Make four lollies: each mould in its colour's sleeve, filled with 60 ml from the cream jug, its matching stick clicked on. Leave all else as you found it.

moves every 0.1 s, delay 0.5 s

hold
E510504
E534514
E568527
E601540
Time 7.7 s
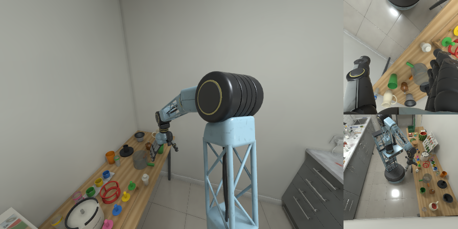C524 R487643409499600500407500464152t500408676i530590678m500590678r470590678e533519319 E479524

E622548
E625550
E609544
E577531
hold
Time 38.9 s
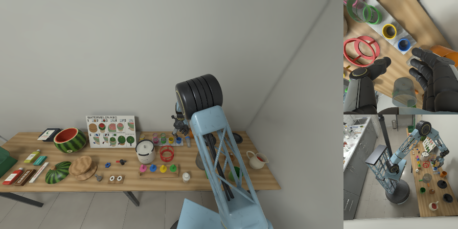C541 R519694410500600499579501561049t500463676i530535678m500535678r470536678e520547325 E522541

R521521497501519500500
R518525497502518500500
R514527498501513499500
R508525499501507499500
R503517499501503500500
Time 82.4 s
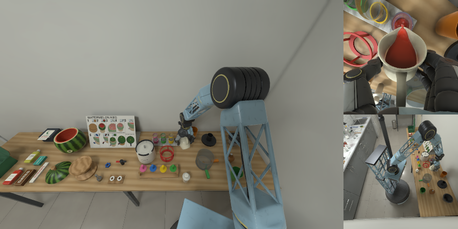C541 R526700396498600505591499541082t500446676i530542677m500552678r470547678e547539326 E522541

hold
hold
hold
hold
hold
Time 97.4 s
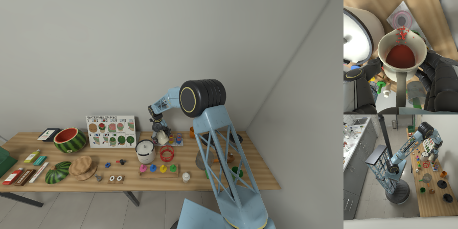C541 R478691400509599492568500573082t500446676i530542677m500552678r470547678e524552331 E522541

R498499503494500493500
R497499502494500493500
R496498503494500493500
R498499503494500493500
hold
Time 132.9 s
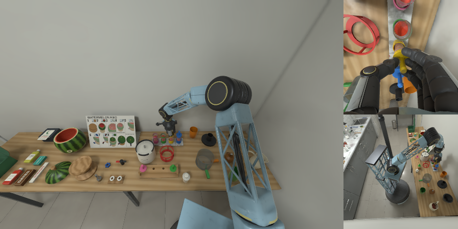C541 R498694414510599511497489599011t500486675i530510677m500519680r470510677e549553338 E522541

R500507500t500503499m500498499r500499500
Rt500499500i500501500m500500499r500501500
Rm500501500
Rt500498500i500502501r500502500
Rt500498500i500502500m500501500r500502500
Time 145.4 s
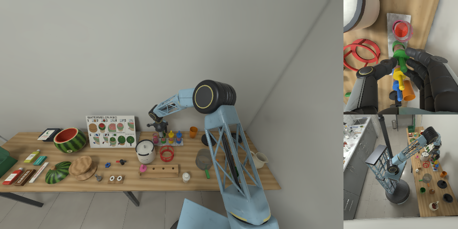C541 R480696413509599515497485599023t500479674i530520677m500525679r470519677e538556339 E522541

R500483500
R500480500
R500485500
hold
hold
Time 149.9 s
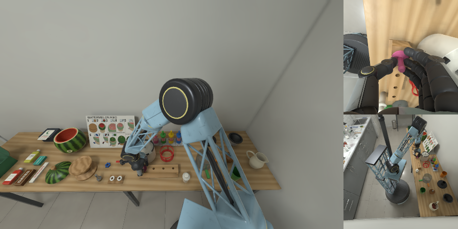C541 R447705343505599512489489599013t500481676i530516678m500517678r470516678e511544317 E522541

R500486500i500499500m500491497
R501473500t500507498m500490497r500499500e516485494
R501458500e524478489
R501448502i500499500e528475485
R501444508m500489497r500499500e529476484
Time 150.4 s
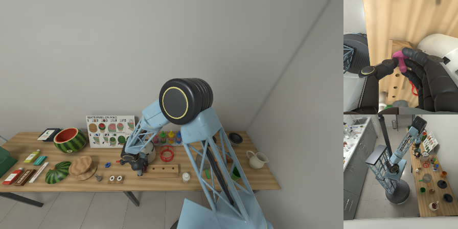C541 R448705343505599512489489599010t500484674i530511676m500518678r470512676e511544317 E522541

R503447517500500500500i500499500e528480487
R506456531t500508497e525488496
R509466543
R511479552
R512489555t500506498
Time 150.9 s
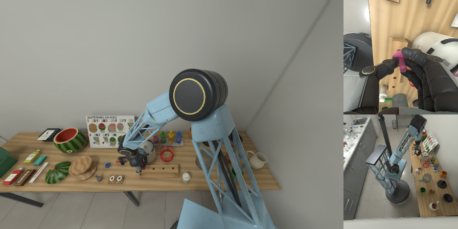C541 R448690343504599512489488599010t500484675i530510676m500518678r470510676e519536312 E522541

R511496557
R512499557e509519526
R512500557t500505498i500501500r500501500
R512500557m500490497
R512500556r500501501
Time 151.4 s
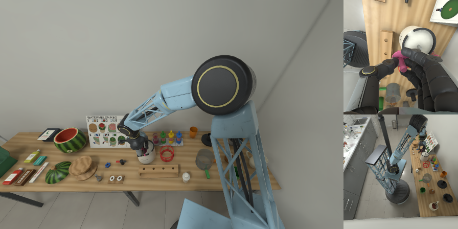C541 R451669360504599512489489599010t500485675i530509676m500518679r470510676e531531311 E522541

R512502555
R511509552e503527526
R509518545
R506525530
R503525514
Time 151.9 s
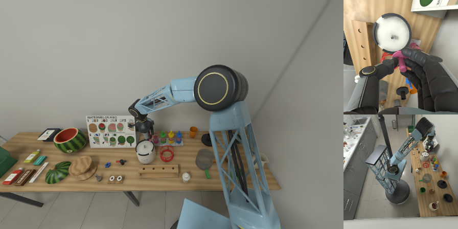C541 R457668389504599511489489599010t500484675i530510676m500517679r470510676e535540324 E522541

R500516503t500504499i500500501
hold
R500500500
Ri500501500m500493497r500501500
Rt500503499
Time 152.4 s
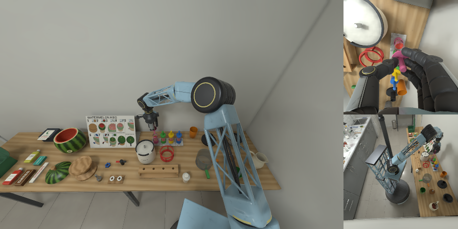C541 R462675413504599511489490599010t500484675i530510676m500517679r470511677e535554336 E522541

Rt500502499i500502500m500494497
R500506499m500494498
R500517499t500503499m500493498
R501527499499500501500t500506498i500499500m500492498r500499500
R500531499t500507497i500498499m500492497
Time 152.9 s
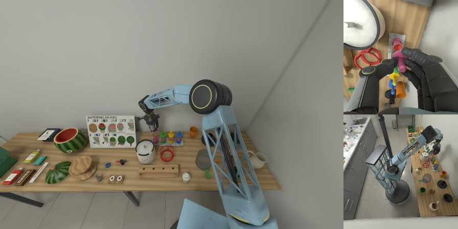C541 R462679414504599512489489599010t500483676i530510677m500517679r470511677e535556337 E522541

R501528499
R500522499500500501500t500506498i500499500
R501516499
R501513500e501508505
R500512500e501507504
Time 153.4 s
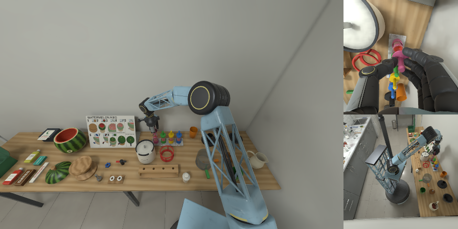C541 R462685414504599512488489599011t500482676i530512677m500516679r470512677e534558339 E522541

R500513500e499507504
R501513499t500504499e498506503
R501513500t500506498m500492498e498506503
R501509501t500507498i500499500m500491498r500499500e499503501
R501503501t500508498i500498499m500490497r500498499e499500500
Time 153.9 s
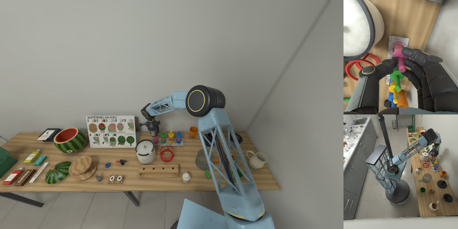C541 R462696414503599511489489599010t500483676i530511677m500517679r470511677e532564342 E522541

R500498501m500489497e500497498
R500492500e500495497
R500491500t500506498m500490497
R501493500t500504498i500501500r500501500
Rt500503499i500502501m500491497r500502501
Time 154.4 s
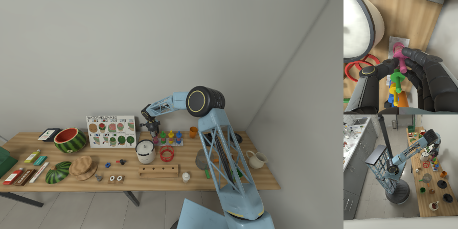C541 R462697414502599511489490599010t500486674i530510677m500519679r470511677e533565344 E522541

R500499500t500502499m500492497
Rt500502499i500502501m500493498r500502501
hold
Rt500502499
hold
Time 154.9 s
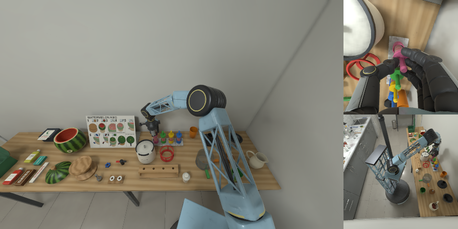C541 R462694414503599511489489599010t500486675i530509676m500519680r470509676e533563342 E522541

Rt500503499
Rt500504499
R501501500
R501504500
R501506500t500502499m500496499
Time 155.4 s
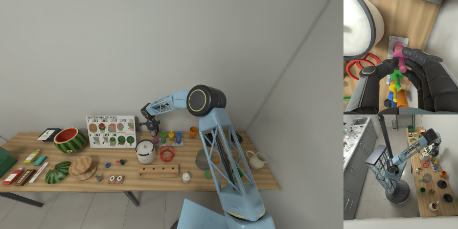C541 R462694414503599511489489599011t500484675i530511677m500518679r470512677e533563342 E522541

R500504499t500501500m500499500
Rt500499500m500501500
Rt500499500i500501500r500501500
Rt500498500i500502500m500501499r500502500
Ri500502500r500502500
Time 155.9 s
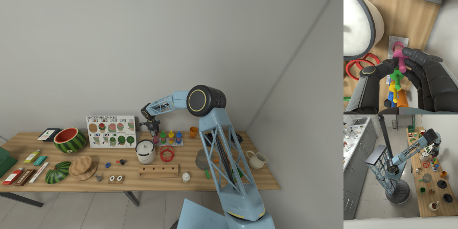C541 R462695414503599511489489599011t500484675i530511677m500518680r470512677e533563342 E522541

R500500500t500496500i500505500m500504500r500505500
Rt500492500i500510501m500506500r500509501
Rm500504499r500509501
Ri500507501
Rm500500499r500503500
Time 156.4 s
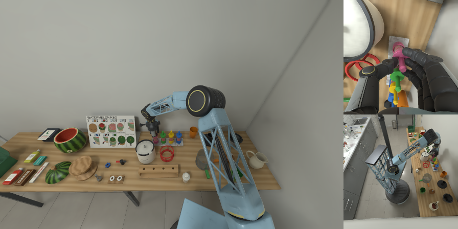C541 R462696414503599511489489599014t500483676i530512677m500520680r470512677e533564342 E522541

Rr500502500
Rt500499500
R501498500
R500496500
R500492500
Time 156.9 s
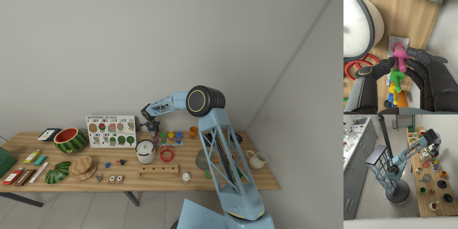C541 R462696414503599511489489599026t500475676i530522678m500525679r470522678e533564342 E522541

R500487500
R501481500
R501480500
R500488500
hold
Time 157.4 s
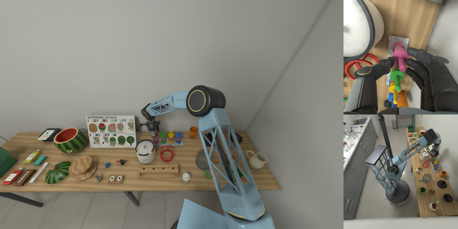C541 R462695414503599511489489599027t500474676i530524678m500525678r470524678e533564342 E522541

hold
R500488499t500497500i500503500m500502500r500503500
R501474499t500494500i500507500m500506500r500506500
R501461498t500491500i500510500m500509500r500509500e508483489
R502456496t500489500i500511500m500511500r500511500e510481487
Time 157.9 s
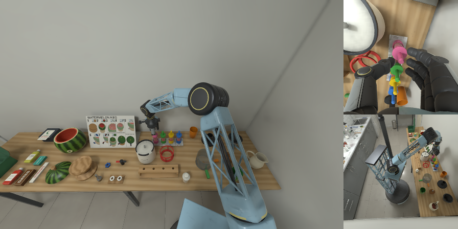C541 R462688414503599511489489599027t500474676i530524678m500525678r470524678e534560340 E522541

R504453493t500488500i500511500m500511500r500511500e511477484
R507454489t500488500i500511500m500511500r500511500e511474481
R511459481t500488500i500511500m500511500r500511500e513471478
R514468476t500488500i500511500m500511500r500512500e515471477
R514479476t500487500i500511500m500512500r500512500e513477480
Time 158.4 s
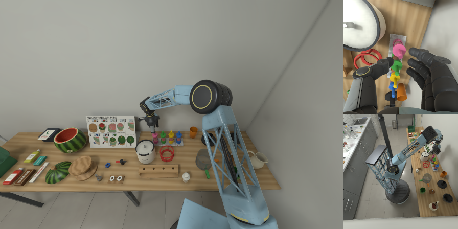C541 R462679414503599511489489599038t500469676i530530678m500530678r470530678e536556338 E522541

R511490480t500487500i500512500m500512500r500512500e509484485
R506498488t500488500i500512500m500512500r500511500e505492492
Rt500488500i500512500m500511500r500511500e502498498
Rt500488500i500511500m500511500r500511500
Rt500490500i500509500m500509500r500510500
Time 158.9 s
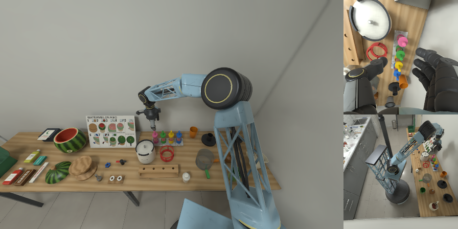C541 R466658406503599512489489599071t500452676i530547678m500547678r470547678e542542327 E522541

hold
Ri500503499r500503499
hold
R501500500
hold
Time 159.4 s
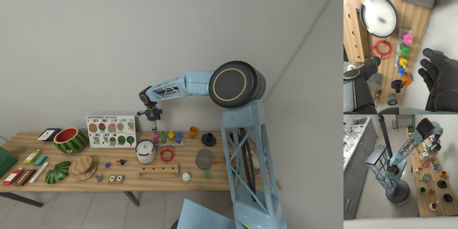C541 R469655401503599511489489599107t500434676i530565679m500565679r470565679e545537323 E522541

hold
hold
hold
hold
hold
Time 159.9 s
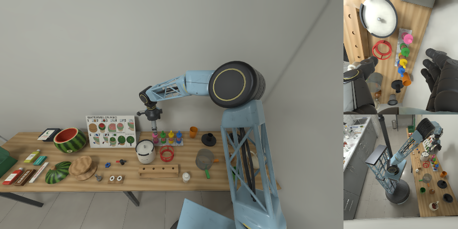C541 R469655401503599511489489599118t500428676i530570678m500570679r470571678e545537323 E522541

hold
hold
hold
hold
hold
